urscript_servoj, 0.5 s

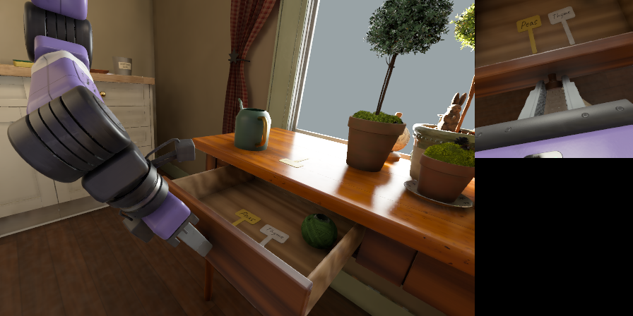R joints 128 -27 14 104 42 -84 -103, 241 -184 44, 41 -41 -81, -70 -71 0, 30. Torso joints 518. Camera -81 -236 321, 94 -2 -33, 1 -100 9
servoj([2.2395, -0.4762, 0.2442, 1.8160, 0.7333, -1.4661, -1.8063])
rq_move(186)
set_torso([0.518])

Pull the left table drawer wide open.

servoj([2.2386, -0.4697, 0.3040, 1.8111, 0.7372, -1.5037, -1.8350])
rq_move(140)
